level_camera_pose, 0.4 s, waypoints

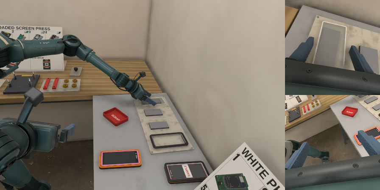R -210 342 398, -1 48 88, 100 8 -2, 110. L 96 593 964, 77 61 21, 26 0 -97, 81. Camera 625, 4 51 86, 100 -8 0
R448586350499548588600508498110 L524648491577561521526500403081

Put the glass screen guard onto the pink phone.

L525649491577561521526500403081
